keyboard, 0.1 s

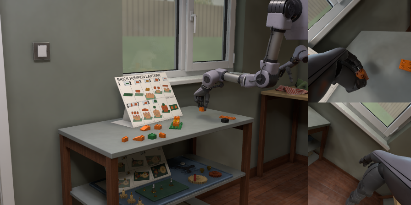R 897 279 2367, 0 100 0, -64 0 77, 96, tips 15 -12 123, 26 105 124, 5 106 125, -16 106 122, -40 102 103. L 299 411 2044, -1 100 0, 33 0 -94, 26, tips 15 -26 124, 22 -67 125, 5 -67 125, -12 -42 57, -27 -39 52. Base. Camera 477, 0 18 98, 100 0 0

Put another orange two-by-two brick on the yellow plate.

L> a13 r4 s17 q4 x15 ring 0 -1 -1
